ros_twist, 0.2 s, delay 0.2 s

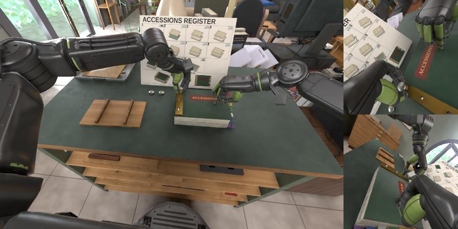R 495 -116 69, 7 35 -93, 20 91 36, 0, tips 21 44 80, 17 47 124, 6 44 75, -10 40 66, -20 34 61. L 545 27 81, 0 0 -100, -82 58 0, 15, tips 16 -31 124, 24 -60 125, 6 -62 125, -10 -42 56, -22 -42 51. Base. Head 7 49. Camera 98 9 430, 65 8 -75, 12 -99 0

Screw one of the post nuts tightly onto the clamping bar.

right_twist: {linear: {x: 0.000, y: 0.000, z: 0.000}, angular: {x: 0.00, y: 0.00, z: 0.00}}
right_gripper: {position: 0.000}
right_thumb: {thumb_x: 0.000, thumb_y: 0.000, thumb_z: 0.000}
right_index: {index_x: 0.000, index_y: 0.000, index_z: 0.000}
right_middle: {middle_x: 0.000, middle_y: 0.000, middle_z: 0.000}
right_ring: {ring_x: 0.000, ring_y: 0.000, ring_z: 0.000}
right_little: {little_x: 0.000, little_y: 0.000, little_z: 0.000}
left_twist: {linear: {x: 0.001, y: 0.002, z: 0.004}, angular: {x: 0.01, y: -0.02, z: -1.64}}
left_gripper: {position: 0.000}
left_thumb: {thumb_x: 0.000, thumb_y: 0.000, thumb_z: 0.000}
left_index: {index_x: 0.000, index_y: 0.000, index_z: 0.000}
left_middle: {middle_x: 0.000, middle_y: 0.000, middle_z: 0.000}
left_ring: {ring_x: 0.000, ring_y: 0.000, ring_z: 0.000}
left_little: {little_x: 0.000, little_y: 0.000, little_z: 0.000}
cmd_vel: {linear: {x: 0.000, y: 0.000}, angular: {z: 0.00}}
head: {pan: 0.00, tilt: 0.00}
